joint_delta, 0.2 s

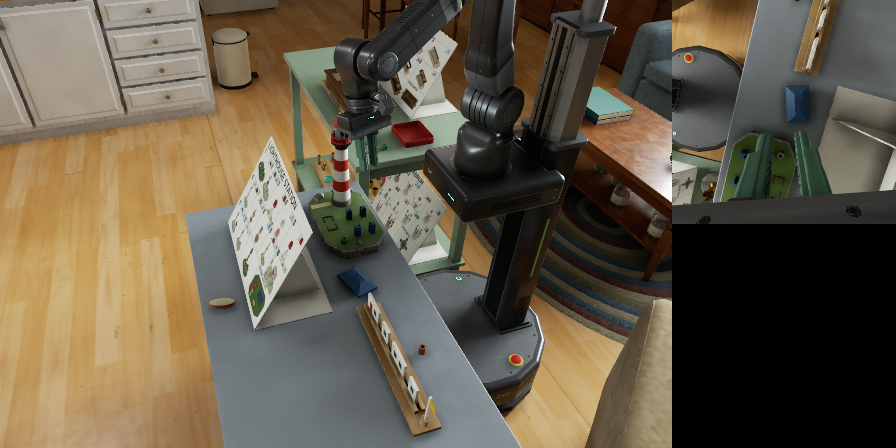R joints -22 21 95 13 65 -93, 443 136 1098, -7 19 -98, 94 33 0, 18. Torso joints 530. Base. Camera 814 1058 1739, -24 -74 -63, -95 31 -1

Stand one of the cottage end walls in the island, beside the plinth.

R449525473533476589500 B500500500
